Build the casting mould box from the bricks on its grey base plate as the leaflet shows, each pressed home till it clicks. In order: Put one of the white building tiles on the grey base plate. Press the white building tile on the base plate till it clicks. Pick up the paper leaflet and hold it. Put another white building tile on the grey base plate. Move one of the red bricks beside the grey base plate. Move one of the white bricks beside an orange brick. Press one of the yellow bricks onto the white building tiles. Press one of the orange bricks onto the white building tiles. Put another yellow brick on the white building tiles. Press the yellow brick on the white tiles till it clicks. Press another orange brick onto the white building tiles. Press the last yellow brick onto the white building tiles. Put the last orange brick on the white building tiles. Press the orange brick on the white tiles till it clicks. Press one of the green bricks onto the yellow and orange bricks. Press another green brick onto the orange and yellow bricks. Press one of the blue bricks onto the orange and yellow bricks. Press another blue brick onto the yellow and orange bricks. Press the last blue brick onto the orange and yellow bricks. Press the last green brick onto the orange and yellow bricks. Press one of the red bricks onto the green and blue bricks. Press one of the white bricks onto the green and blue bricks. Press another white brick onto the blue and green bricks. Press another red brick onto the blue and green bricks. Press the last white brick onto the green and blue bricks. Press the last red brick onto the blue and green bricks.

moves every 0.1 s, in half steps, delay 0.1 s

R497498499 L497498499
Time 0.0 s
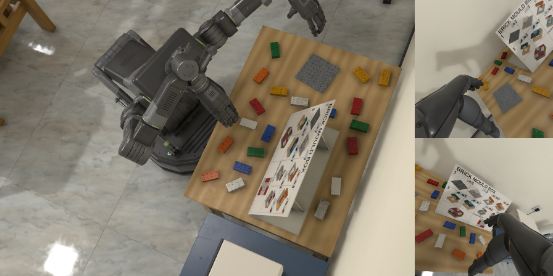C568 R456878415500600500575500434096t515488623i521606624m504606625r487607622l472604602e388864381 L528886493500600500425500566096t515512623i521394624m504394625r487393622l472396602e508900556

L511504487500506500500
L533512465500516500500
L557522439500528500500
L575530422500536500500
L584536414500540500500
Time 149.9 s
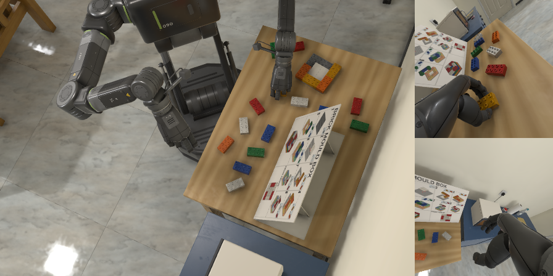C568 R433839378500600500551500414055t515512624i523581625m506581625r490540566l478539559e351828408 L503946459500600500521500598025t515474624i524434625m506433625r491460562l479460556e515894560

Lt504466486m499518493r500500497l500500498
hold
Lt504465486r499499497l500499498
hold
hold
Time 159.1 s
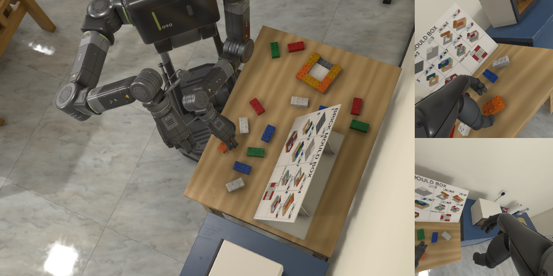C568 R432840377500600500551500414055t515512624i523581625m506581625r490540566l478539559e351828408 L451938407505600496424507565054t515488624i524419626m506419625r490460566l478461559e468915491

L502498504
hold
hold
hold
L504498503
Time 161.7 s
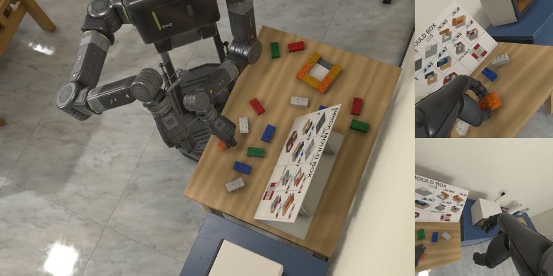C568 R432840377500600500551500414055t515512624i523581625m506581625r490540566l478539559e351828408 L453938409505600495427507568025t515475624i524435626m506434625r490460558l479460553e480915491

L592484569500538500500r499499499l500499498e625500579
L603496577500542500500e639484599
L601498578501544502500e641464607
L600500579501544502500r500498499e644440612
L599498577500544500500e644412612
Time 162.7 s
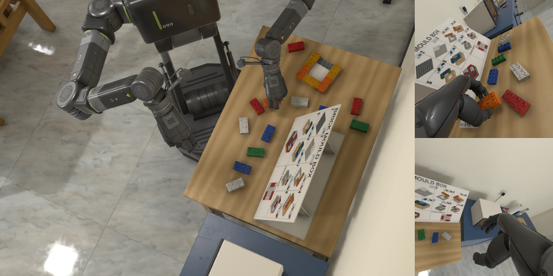C568 R433839378500600500551500414055t515512624i523581625m506581625r490540566l478539559e351829408 L502935447501600493491507599025t515475624i523435626m506434625r490457556l478458551e546868540

L577496557500534500500
Re501500502 L563496548500532500500e531328450
L544498538501524502500
L533498528501516502500
L524500521501510502500
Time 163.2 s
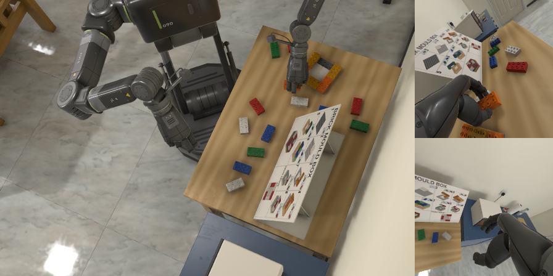C568 R433839378500600500551500414055t515512624i523581625m506581625r490540566l478539559e351829408 L519935460499600493518507598025t515475624i523435626m506434625r490457556l478458551e553832534

L524496519502510499500
L523496518502510499500
L523498518500510500500
L523498518500510500500
L521498518500510500500
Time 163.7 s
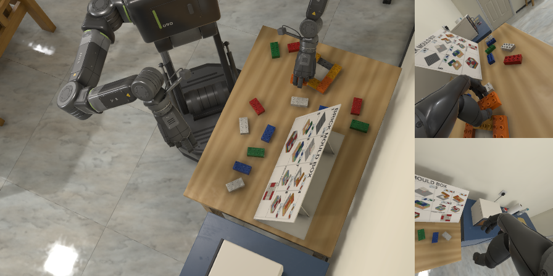C568 R433839378500600500551500414055t515512624i523581625m506581625r490540566l478539559e351829408 L525935465498600493526507596025t515475624i523435626m506434625r490457556l478458551e552828537

L521498518499510498500
L517498516500508500500
L517498516500508500500
L517498516500508500500
L516498514500508500500
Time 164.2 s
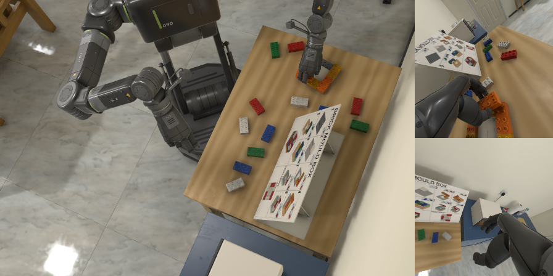C568 R433839378500600500551500414055t515512624i523581625m506581625r490540566l478539559e351829408 L530935470498600494534507594025t515475624i523435626m506434625r490457556l478458551e550831546

L515498512500508500500
L517498511500508500500
L518498513500508500500
L516498514500508500500
L516496514500508500500
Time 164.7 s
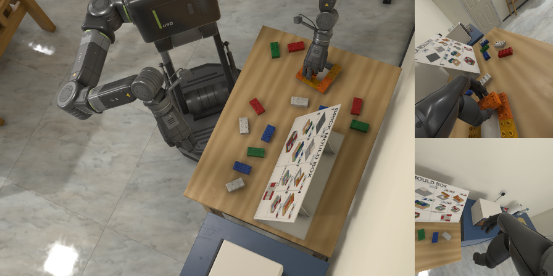C568 R433839378500600500551500414055t515512624i523581625m506581625r490540566l478539559e351829408 L535935473497600494541507591025t515475624i523435626m506434625r490457556l478458551e549831549

L524496519500512500500
L552500540500524500500
L577502557500532500500
L570508552500530500500
L545514535500520500500
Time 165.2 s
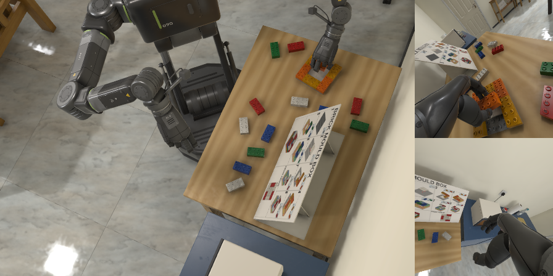C568 R433839378500600500551500414055t515512624i523581625m506581625r490540566l478539559e351829408 L547935483496600494557507582025t515475624i523435626m506434625r490457556l478458551e548832551

L519510515
L505502504502502499500
hold
hold
hold
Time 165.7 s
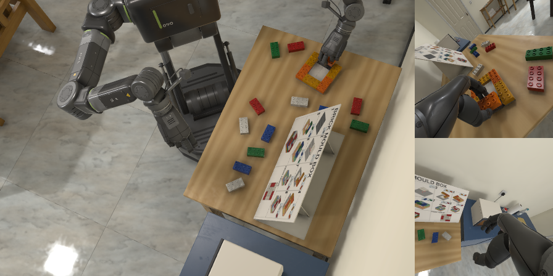C568 R433839378500600500551500414055t515512624i523581625m506581625r490540566l478539559e351829408 L551937486495600495562507578025t515475624i523435626m506434625r490457556l478458551e548833550

hold
hold
L496498497
L495498498
hold
L498498501
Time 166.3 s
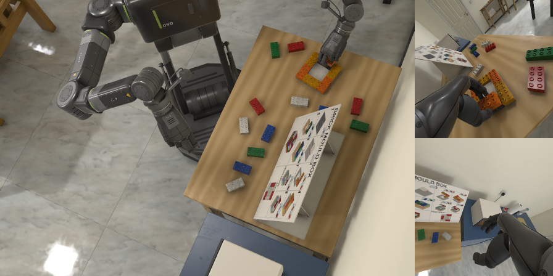C568 R433839378500600500551500414055t515512624i523581625m506581625r490540566l478539559e351829408 L551937486496600495562507578025t515475624i523435626m506434625r490457556l478458551e548833550

hold
hold
L499498498505502506500
L499500494513502516500
L499504494513500516500
L500510496
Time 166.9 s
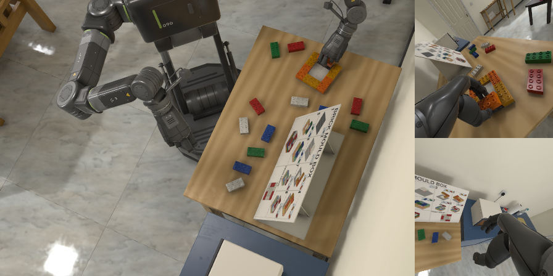C568 R433839378500600500551500414055t515512624i523581625m506581625r490540566l478539559e351829408 L551938485488599501562507578025t515475624i523435626m506434625r490457556l478458551e550835546

L502510499
L501506497
L503500496
L503498496
L501498497
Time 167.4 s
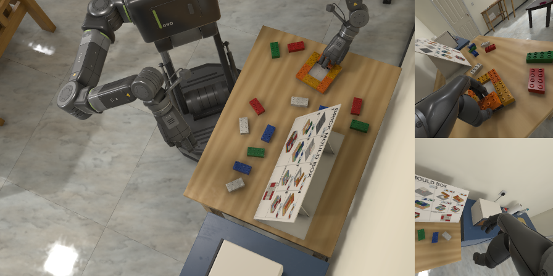C568 R433839378500600500551500414055t515512624i523581625m506581625r490540566l478539559e351829408 L552940485487599502562507578025t515475624i523435626m506434625r490457556l478458551e551836544

L499500498
L498502501499500498500
L495504503496500493500
L493504504493500490500
L494506505492500488500
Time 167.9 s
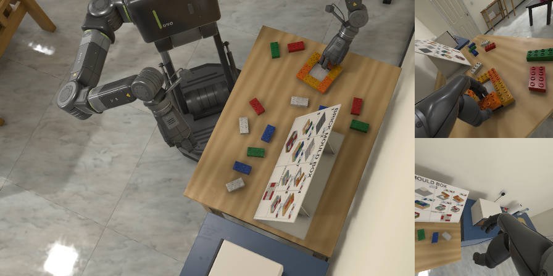C568 R433839378500600500551500414055t515512624i523581625m506581625r490540566l478539559e351829408 L552941485491600499562507578025t515475624i523435626m506434625r490457556l478458551e550835545

L496504505494500492500
hold
hold
L497498499
Lt503465486
hold
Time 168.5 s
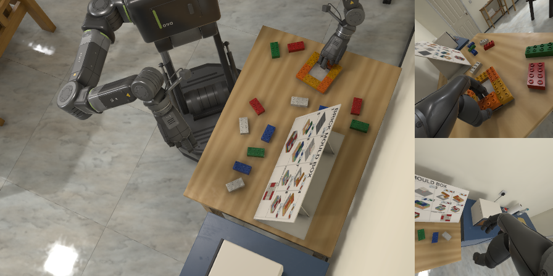C568 R433839378500600500551500414055t515512624i523581625m506581625r490540566l478539559e351829408 L551942485494600496562507578025t515475624i523435626m506434625r490457556l478458551e550835546

hold
L496496497
hold
L497498499
hold
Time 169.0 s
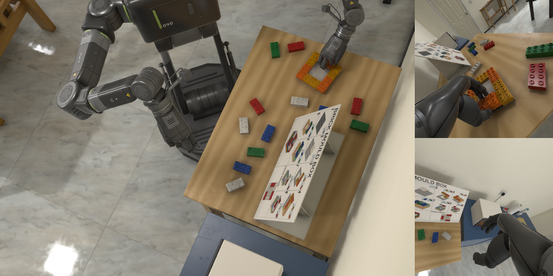C568 R433839378500600500551500414055t515512624i523581625m506581625r490540566l478539559e351829408 L551942485494600496562507578025t514475624i523435626m506434625r490457556l478458551e550835546

L498498501
L498498501
L496502500
L496506500
L496508500
L498506501
hold
